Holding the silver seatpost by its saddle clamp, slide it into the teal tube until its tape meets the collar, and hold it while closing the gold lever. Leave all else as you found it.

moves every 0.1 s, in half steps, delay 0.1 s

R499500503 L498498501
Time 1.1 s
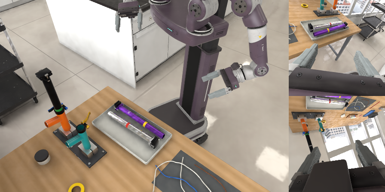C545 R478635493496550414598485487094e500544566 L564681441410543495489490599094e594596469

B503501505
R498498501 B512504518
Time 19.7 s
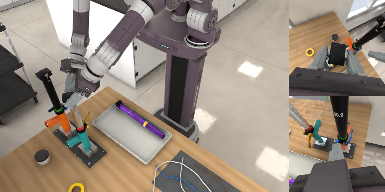C545 R414670427477564427405500530000e447570493 L430642389432573490485499599048e516573439

R537500483500502500500 L503500505
R557504472 L503502505
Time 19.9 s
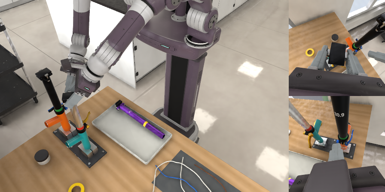C545 R415670426477564427405500530000e447570492 L430642389432573490485499599048e516573439

R570508465500504500500
R573510460500506500500
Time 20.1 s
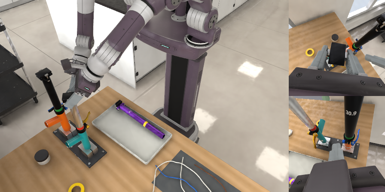C545 R421671423476564427405500531000e451570489 L430642389432573490484499599048e516573439

R574514457500506500500
R572518456500506500500e549520455 Le498504499
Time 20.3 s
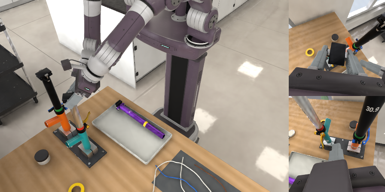C545 R428672419475564428406500533000e457571485 L430643389432573490484499599048e516574439

R564524458500508500500
R550534459500510500500
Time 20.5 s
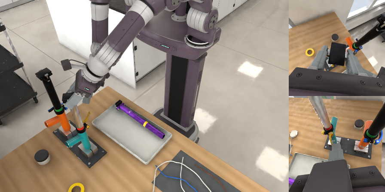C545 R436674413473565429406500535000e463573481 L430643389432573490484499599048e516574439

R531538466500512498500
R510532481498512499500
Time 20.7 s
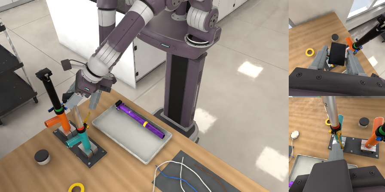C545 R441678408470565430408500539000e468577476 L430643389432573490484499599048e516574439

R493524498498510500500
R482512513500506500500
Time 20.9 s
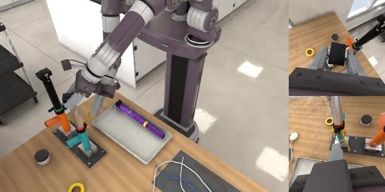C545 R443682405467565431410500543000e470582473 L430643389432573490484499599048e516574439

R476502520500504500500
R470498522
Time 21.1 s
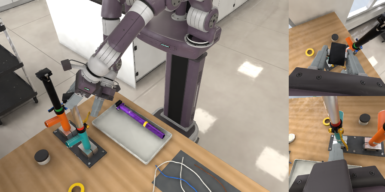C545 R441684406465565432411500546000e469583473 L430643389432573490485499599048e516574439

R467498518
R461498516500502500500
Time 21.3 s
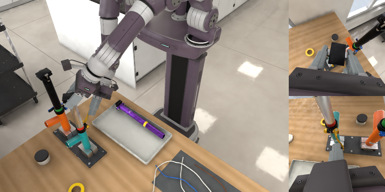C545 R438684408465564432411500546000e467583473 L430643389432573490485499599048e516574439

R457498510
R457500502500504500500
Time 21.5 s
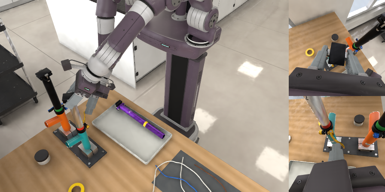C545 R434684409465564432411500546000e464583474 L430643389432573490485499599048e516574439

R459500493
R464500488
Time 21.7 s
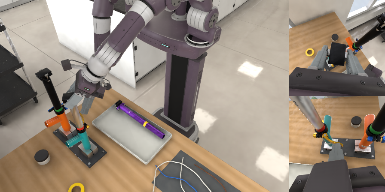C545 R430684409464564432412500547000e461583475 L430643389432573490485499599048e516574439

R466498486
R473498484500502500500
